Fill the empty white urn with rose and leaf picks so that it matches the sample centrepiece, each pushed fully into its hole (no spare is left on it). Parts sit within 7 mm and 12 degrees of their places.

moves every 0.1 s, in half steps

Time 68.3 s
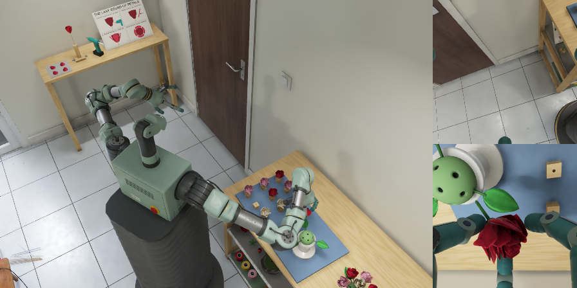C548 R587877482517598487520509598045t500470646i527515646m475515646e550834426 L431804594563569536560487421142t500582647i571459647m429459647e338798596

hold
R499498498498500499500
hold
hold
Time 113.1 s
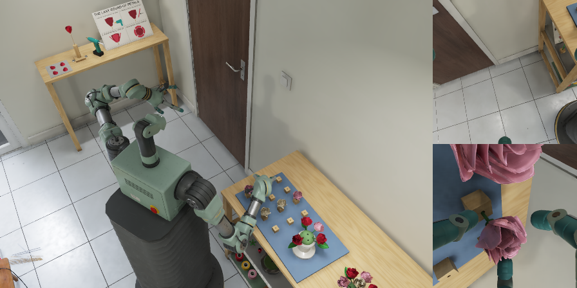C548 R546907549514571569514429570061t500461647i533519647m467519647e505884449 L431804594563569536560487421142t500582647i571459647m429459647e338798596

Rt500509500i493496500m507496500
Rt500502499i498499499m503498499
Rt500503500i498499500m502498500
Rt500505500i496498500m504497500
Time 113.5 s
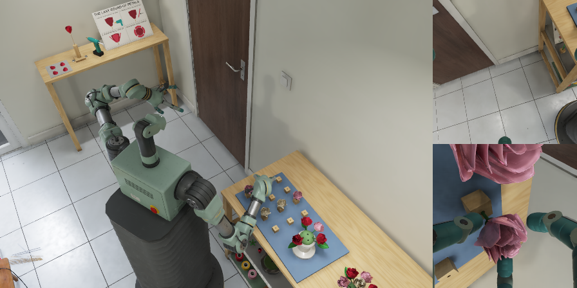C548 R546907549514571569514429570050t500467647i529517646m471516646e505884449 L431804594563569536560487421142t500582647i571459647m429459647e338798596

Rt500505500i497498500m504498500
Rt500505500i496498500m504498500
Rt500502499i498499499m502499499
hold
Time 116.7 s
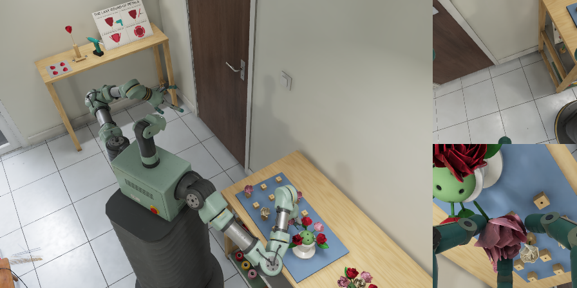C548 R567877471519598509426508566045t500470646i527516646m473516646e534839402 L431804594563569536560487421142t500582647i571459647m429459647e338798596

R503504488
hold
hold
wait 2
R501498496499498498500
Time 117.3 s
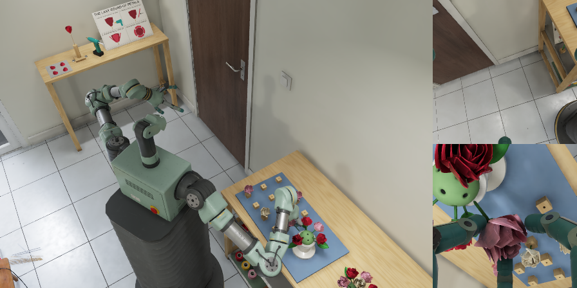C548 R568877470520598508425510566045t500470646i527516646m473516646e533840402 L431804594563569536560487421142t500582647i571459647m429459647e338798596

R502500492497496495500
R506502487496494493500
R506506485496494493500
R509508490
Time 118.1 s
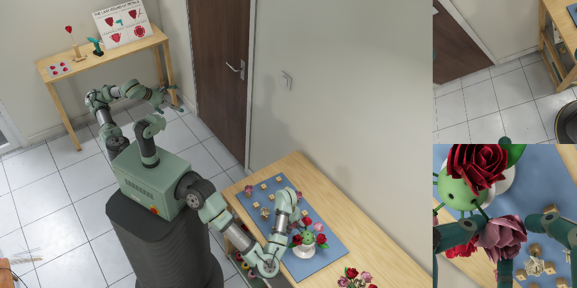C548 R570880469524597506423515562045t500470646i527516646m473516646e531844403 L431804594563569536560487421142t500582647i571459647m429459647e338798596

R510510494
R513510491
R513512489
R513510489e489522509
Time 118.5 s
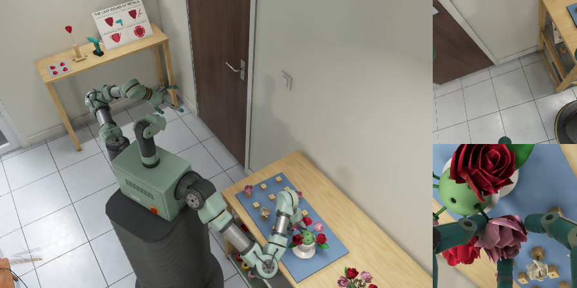C548 R572882468524597506423515562045t500470646i527516646m473516646e530846403 L431804594563569536560487421142t500582647i571459647m429459647e338798596

R511510491t500501500m501498500
Ri499500500m500499500
R501504496t500499500i501500500m499501500
R498502499t500498500i502501500m498502500
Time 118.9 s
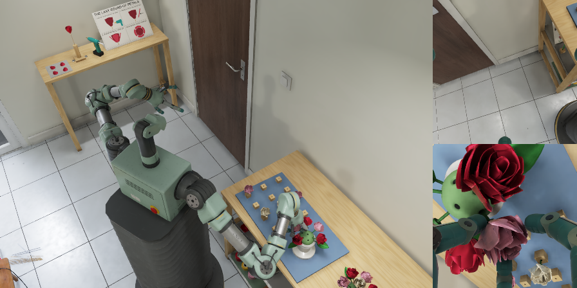C548 R574884467524597506423515562045t500470647i527516646m473515647e528848404 L431804594563569536560487421142t500582647i571459647m429459647e338798596

R496502501t500496500i504502500m497502500
Rt500493500i506503500m495503500
Rt500493500i504502500
hold
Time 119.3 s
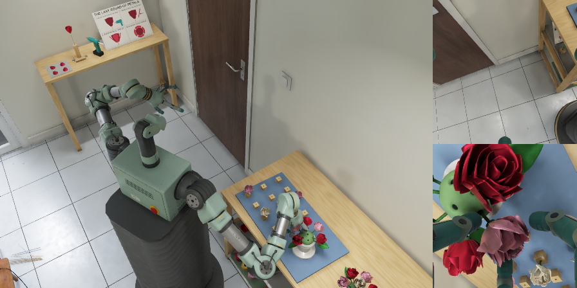C548 R574884467524597506423515562057t500464647i532518646m468518647e528849404 L431804594563569536560487421142t500582647i571459647m429459647e338798596

Ri501501500
hold
hold
R495490496
R493478496502500501500
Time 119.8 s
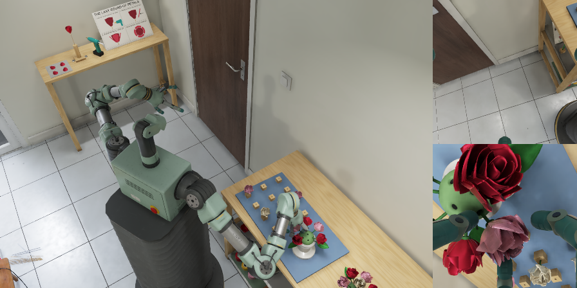C548 R574884467524597506423515562060t500462647i533519646m467519647e528849404 L431804594563569536560487421142t500582647i571459647m429459647e338798596

R489458495
R484442498
R486430519501502498500
R491430547501504496500e566420517
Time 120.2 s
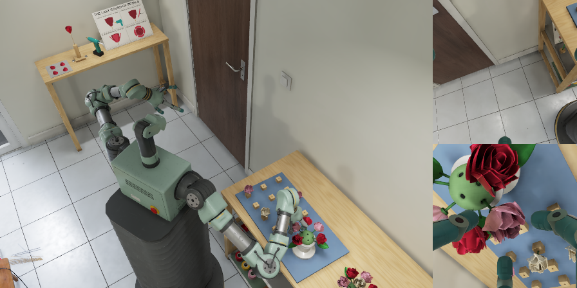C548 R572875468525597507424515563060t500462647i533519646m467519647e531842402 L431804594563569536560487421142t500582647i571459647m429459647e338798596

R497442578503510490500e578422541
R501458598506514485500e579430560
R506476605508518479500e572450576
R507494606508520477500e555494590
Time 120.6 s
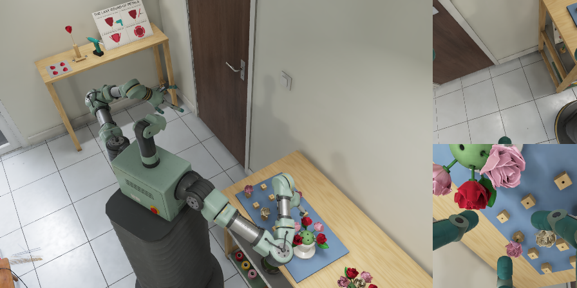C548 R573870483533594507430519569060t500462647i533519646m467519647e543830409 L431804594563569536560487421142t500582647i571459647m429459647e338798596

R507510606509522476500e537542606
R508528612511522474500e514588620
R509544623510524472500e496612638
R508562627511524470500e476626645
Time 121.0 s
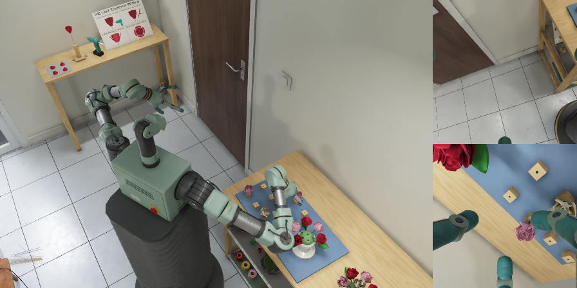C548 R575875500546589506442524578060t500462647i533519646m467519647e547839426 L431804594563569536560487421142t500582647i571459647m429459647e338798596

R508576625509524467500
R507588616507522467500
R508594604505520466500
R509590586503518468500e447572593
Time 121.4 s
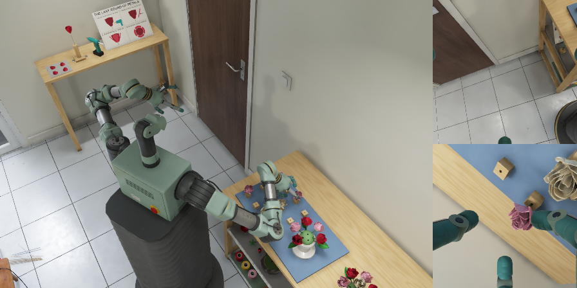C548 R577888519561580502457530585060t500462647i533519646m467519647e541857447 L431804595563569536560487421142t500582647i571459647m429459647e338798596

R510582567502514471500e456550575
R510564544500508477500
R511546526501504484500
R509528511
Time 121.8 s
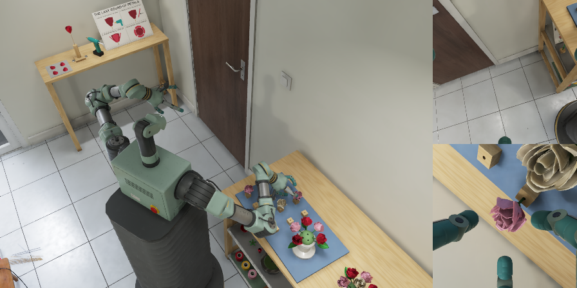C548 R579898526570572499466535587060t500462647i533519646m467519647e535863456 L431804594563569536560487421142t500582647i571459647m429459647e338797596

hold
hold
hold
hold
hold
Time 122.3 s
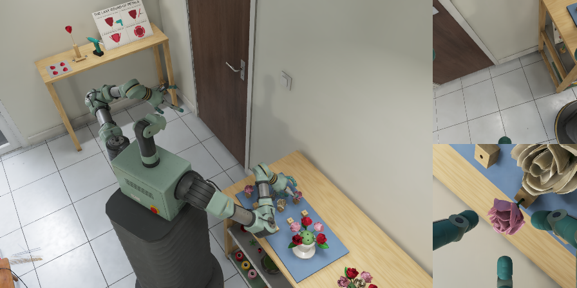C548 R580899526570571499466535587060t500462647i533519646m467519647e535863457 L431804594563569536560487421142t500582647i571459647m429459647e338798596

hold
R503500497500502500500
R507506498
R516516496498502499500
R524524496
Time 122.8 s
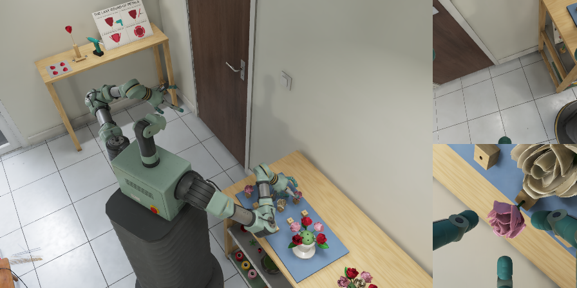C548 R581901526571571498467535588060t500462647i533519646m467519647e535863457 L431804594563569536560487421142t500582647i571459647m429459647e338798596

R530530496
R532530497
R528526496
R521518498
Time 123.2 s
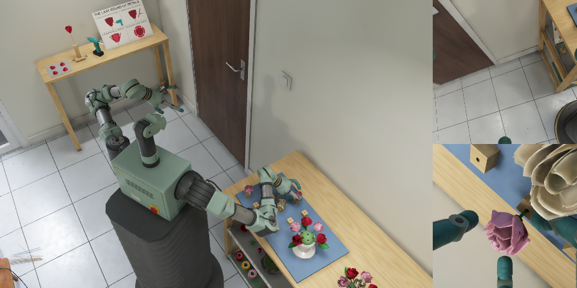C548 R586906526571571498467536587060t500462647i533519646m467519647e537862457 L431804594563569536560487421142t500582647i571459647m429459647e338798596

R511510497
hold
hold
Rt500504500i497498500m504498500
Rt500511500i491494500m509495500
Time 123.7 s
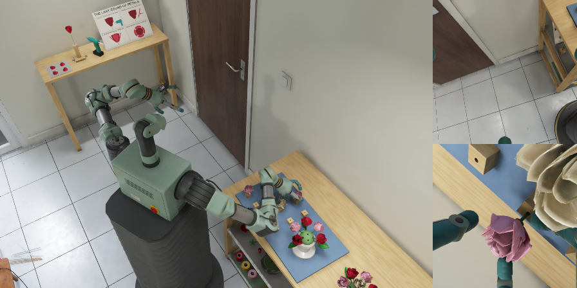C548 R587907526571571498467536587059t500462647i532519646m468519647e537861457 L431804594563569536560487421142t500582647i571459647m429459647e338798596

Rt500502500i498499500m502499500
Rt500502500i499499500m502499500
Rt500499499i496498500m500500499
Rt500504499i497498500m503498499
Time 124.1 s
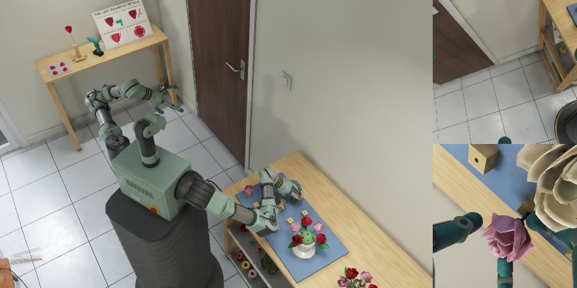C548 R587907526571571498467536587051t500466647i528516646m471517647e537861457 L431804594563569536560487421142t500582647i571459647m429459647e338798596

hold
hold
hold
R500488500
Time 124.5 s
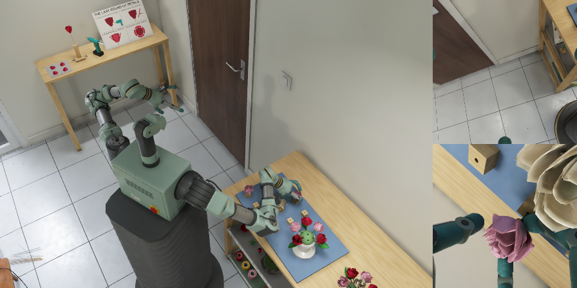C548 R587907526571571498467536587047t500468646i526515646m472517646e537862457 L431804594563569536560487421142t500582647i571459647m429459647e338798596

R500478500
R500456500
R501438496
R505420481504502501500
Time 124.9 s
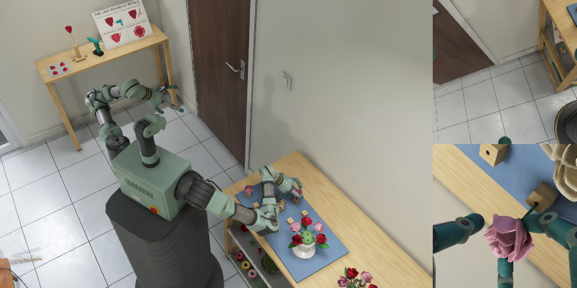C548 R587901526571571498467535587047t500468646i526515646m472517646e538861457 L431804594563569536560487421142t500582647i571459647m429459647e338798596

R509408461507506504500
R514400437512514510500
R518396422519522514500e524470451
R518398414524528519500
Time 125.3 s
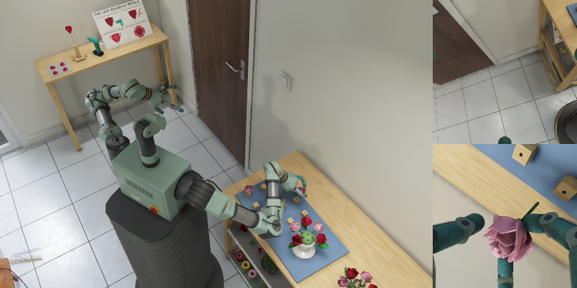C548 R590886517567575498472527592047t500468646i526515646m472517646e540858451 L431804594563569536560487421142t500582647i571459647m429459647e338798596

R517404409527532522500i499500499m502498500
R516410407529534523500
R515414404531534523500
R512420399530534525500
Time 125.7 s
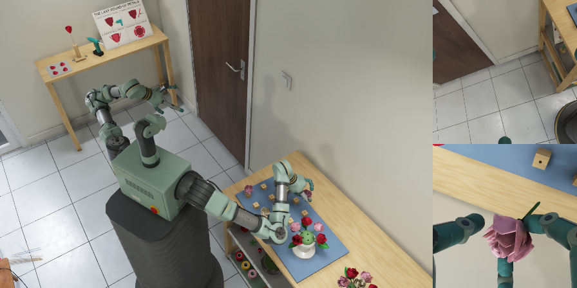C548 R592872503557582500487509599047t500468646i526515646m472517647e544852441 L431804594563569536560487421142t500582647i571459647m429459647e338798596

R508426396530534525500
R506432391528534527500
R504440389528534527500e504426397
R502448384526534526500e490440402
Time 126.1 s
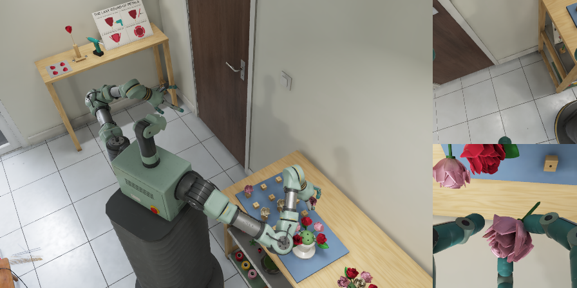C548 R593863486545589504505493600047t500468646i526515646m472517647e546840425 L431804594563569536560487421142t500582647i571459647m429459647e338798596

R500456384526536526500e476462408
R497470379526536526500e465482419
R495482378524538525500e458500428
R494498376522538525500e451514436
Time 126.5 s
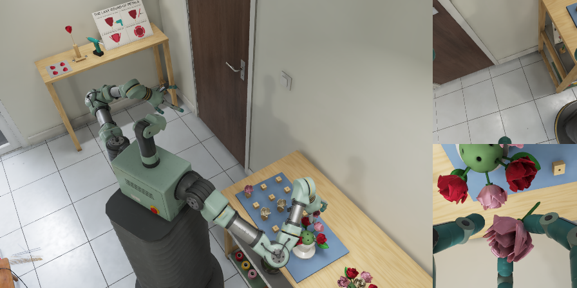C548 R592859468533594510526481595046t500468646i526515646m472517647e541837411 L431804594563569536560487421142t500582647i571459647m429459647e338798596

R491512377520540524500e449524446
R489526378518542524500t500501500i499500500m503499499e445532453
R487540384516542523500e443534459
R487552392515544521500e443528459
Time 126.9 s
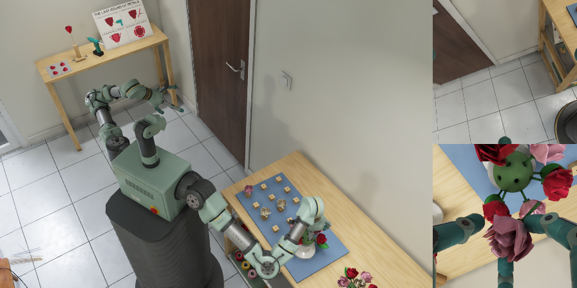C548 R591864449523596514548476584046t500468646i526515646m473517646e532842403 L431804594563569536560487421142t500582647i571459647m429459647e338798596

R486560403512544518500m502499499e446528464
R487560421508540515500
R488558440507534512500
R491546464504526507500m501499500
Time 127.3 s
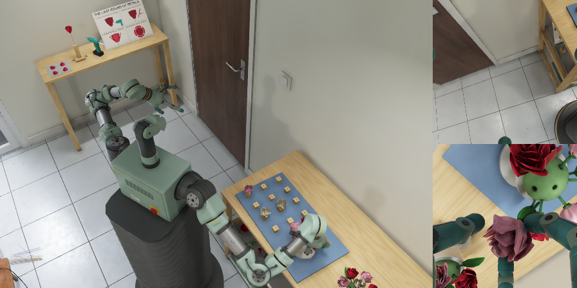C548 R589873437518597515567477571046t500468646i526515646m473517646e524846398 L431804594563569536560487421142t500582647i571459647m429459647e338798596

R494532484503518505500
R495518495
hold
hold
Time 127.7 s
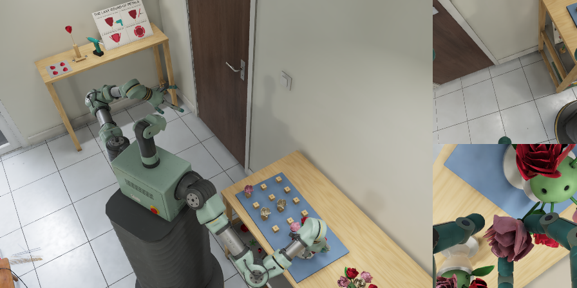C548 R589877436517597514571478566046t500468646i526515646m473517646e522849398 L431804594563569536560487421142t500582647i571459647m429459647e338798596

hold
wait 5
R494498500500502500500
R491498504500506500500
R483500510498510499500
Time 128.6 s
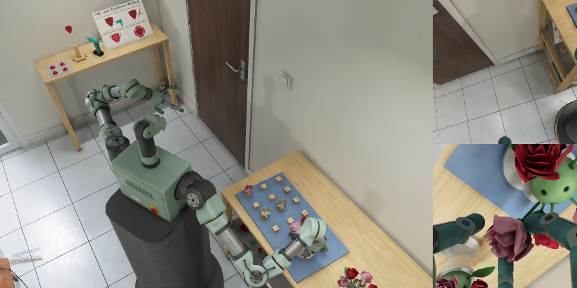C548 R588877437517597514572478565046t500468646i526515646m473517646e522849398 L431804594563569536560487421142t500582647i571459647m429459647e338798596

R478502512498514499500
R475502514498516501500
R480502511498514501500
R490504507500510500500
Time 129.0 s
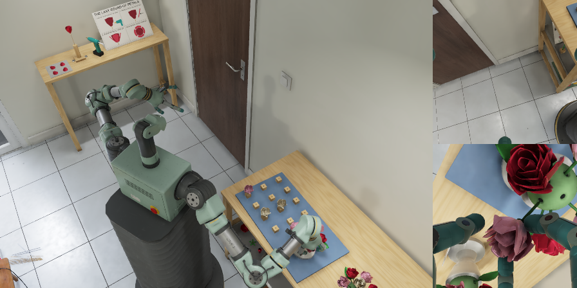C548 R585878439518598511577479560046t500468646i526515646m473517646e521848397 L431804594563569536560487421142t500582647i571459647m429459647e338798596

R498508506500506500500e501510511
R505510505
R507512504
R506510508
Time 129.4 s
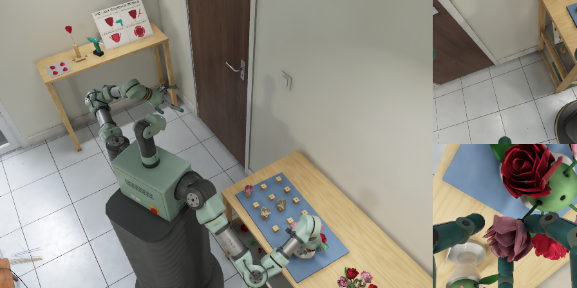C548 R586880440518598511579479558046t500468646i526515646m473517646e521850398 L431804594563569536560487421142t500582647i571459647m429459647e338798596

R501510513
R498510516
R497510518
R498510516
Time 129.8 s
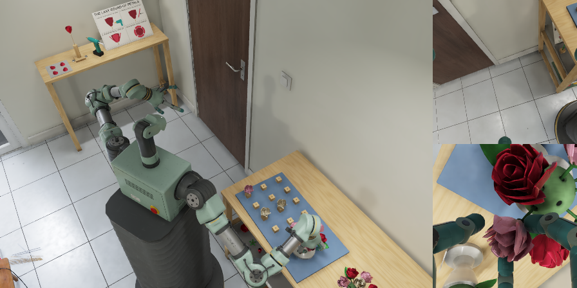C548 R586882442518598511578479558046t500468646i526515646m473517646e521851400 L431804594563569536560487421142t500582647i571459647m429459647e338798596

R498508514
R498506508m501500500
R497504503t500499500i501500500m499500500
R499504498t500497500i502501500m498501500
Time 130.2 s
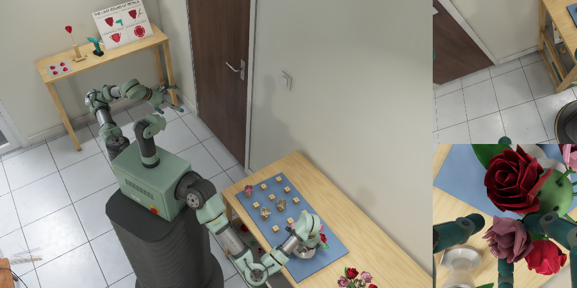C548 R586883443518598511578479558047t500468646i526515646m473517647e522852401 L431804594563569536560487421142t500582647i571459647m429459647e338798596

Rt500496500i504502500m496502500
Rt500495500i505503500m496503500
R499498498t500496500i505503500m496502500
hold
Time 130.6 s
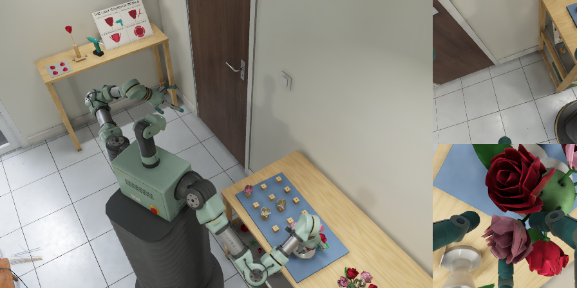C548 R586884443518598511578479558058t500462647i531518646m468520647e521853401 L431804594563569536560487421142t500582647i571459647m429459647e338798596

Rm498500500
hold
Ri501500501
R496496499
R495490496
R493478496
R491460493e509474484
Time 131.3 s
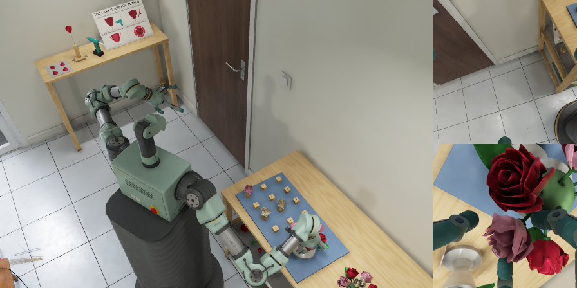C548 R586883443518598511578479558060t500462647i533519647m467519647e521852400 L431804594563569536560487421142t500582647i571459647m429459647e338798596

R487442496e513458475
R477432514498498499500e522444473
R468432541e534432476
R464442577496498501500e552426494
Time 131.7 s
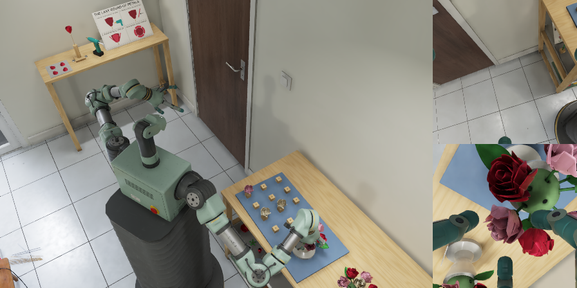C548 R584874444519598511578479559060t500462647i533519647m467519647e524845396 L431804594563569536560487421142t500582647i571459647m429459647e338798596

R463456608496498501500e569420513
R465474629494500500500e582422534
R468488636494500500500
R472502621
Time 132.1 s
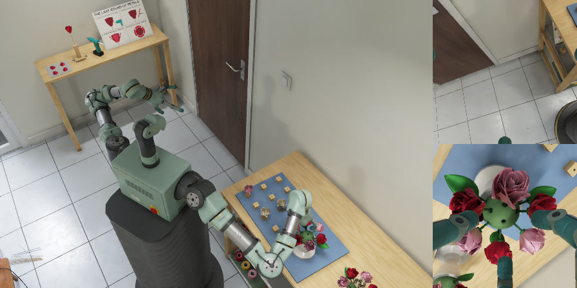C548 R578869463518598507578481560060t500462647i533519647m467519647e535832400 L431804594563569536560487421142t500582647i571459647m429459647e338798596

R477508602e571418551
R482512586498500499500e561428550
R485514577e553446556
R487518569498500499500e541484561
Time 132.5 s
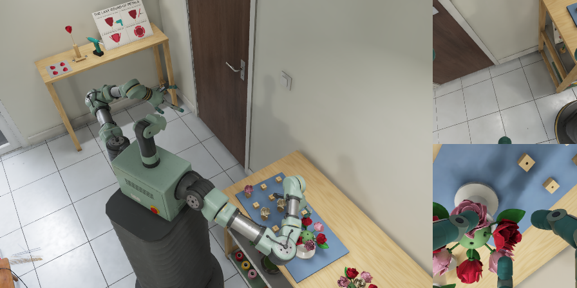C548 R575871478518598505578483560060t500462647i533519647m467519647e546821408 L431804594563569536560487421142t500582647i571459647m429459647e338798596

R487520567498500501500e528532568
R487522567498498501500e519562578
R483530581498498501500e516576590
R477544595
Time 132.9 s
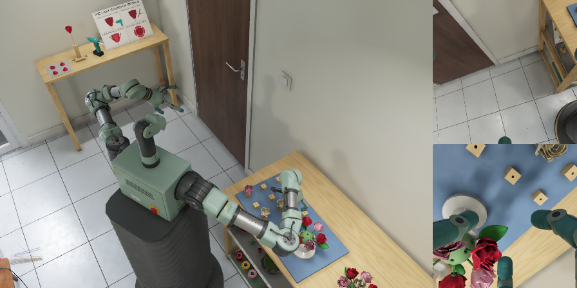C548 R574875489517598503578485560060t500462647i533519647m467519647e550827419 L431804594563569536560487421142t500582647i571459647m429459647e338798596

R471556608496498501500
R464568612495498503500
R462570604492498506500
R465568586492498508500
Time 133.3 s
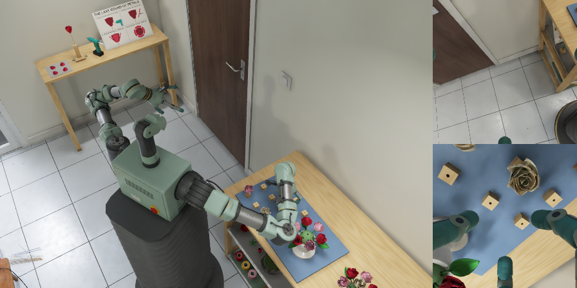C548 R569885506515599500578488561060t500462647i533519647m467519647e550840437 L431804594563569536560487421142t500582647i571459647m429459647e338798596

R472558561492498506500
R479544538492498506500
R486530519
hold
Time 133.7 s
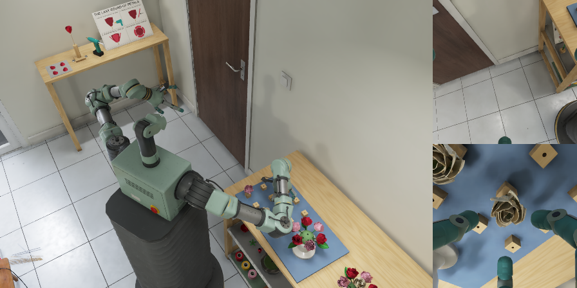C548 R565894514512599495578494563060t500462647i533519647m467519647e549846447 L431804594563569536560487421142t500582647i571459647m429459647e338798596

hold
hold
hold
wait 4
Re495508505
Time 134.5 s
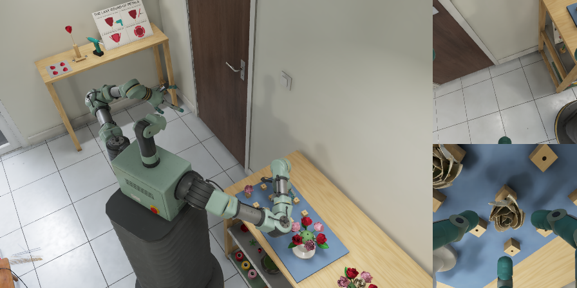C548 R565895514511599495578494563060t500462647i533519647m467519647e548846448 L431804594563569536560487421142t500582647i571459647m429459647e338798596

R501498498
hold
hold
hold
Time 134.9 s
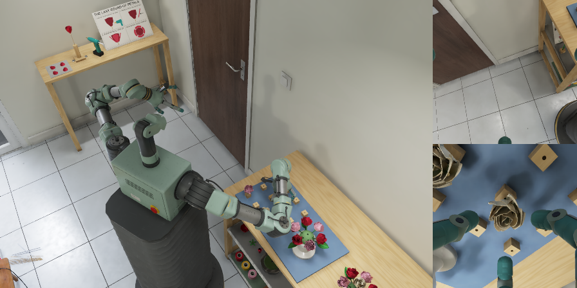C548 R565895514511599495578494563060t500462647i533519647m467519647e548847448 L431804594563569536560487421142t500582647i571459647m429459647e338798596

R499502498
R499508498
R499522498
R501532498
